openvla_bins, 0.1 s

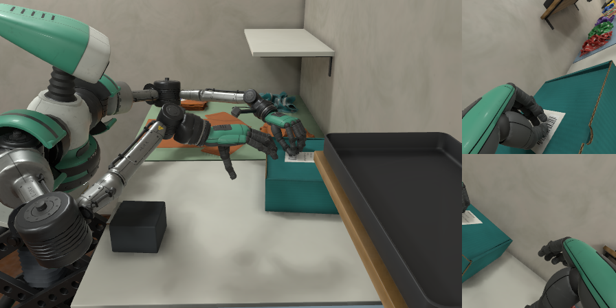R 48 20 1005, 49 76 42, 86 -51 -7, 90, tips 15 -6 124, 21 99 125, 4 99 125, -13 100 122, -28 100 105. L 183 -7 1296, 32 95 -2, -55 20 81, 1, tips 16 -41 123, 21 -57 125, 4 -57 125, -12 -57 122, -28 -59 109. Base. Camera 1418, 0 -92 -40

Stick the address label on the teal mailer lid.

128 128 128 128 128 128 239 128 128 128 128 128 128 128 128 128 128 128 128 128 128 128 128 127 130 128 128 128 26 128 129 128 128 128 128 128 128 128 128 128 128 128 128 128 128 128 128
